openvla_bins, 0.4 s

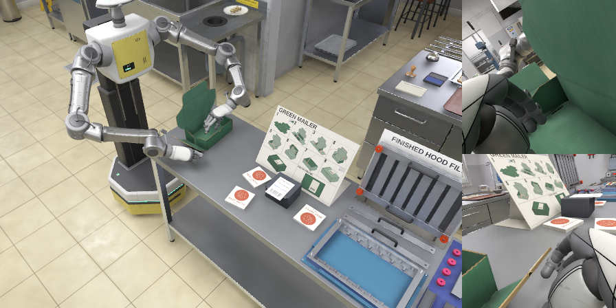R -173 4 1784, 43 15 89, 87 19 -46, 29, tips 15 19 122, 16 82 123, 7 47 80, -11 43 71. L -103 -139 1906, -33 79 51, 68 -18 72, 46, tips 13 -19 134, 25 -82 136, 6 -81 135, -12 -113 132. Base. Camera 1245, -1 -73 -68

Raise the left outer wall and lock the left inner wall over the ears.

128 128 128 128 128 128 72 128 128 128 128 128 128 128 128 128 128 128 128 133 128 135 142 135 114 97 128 126 128 128 132 128 128 129 128 128 128 128 128 128 128
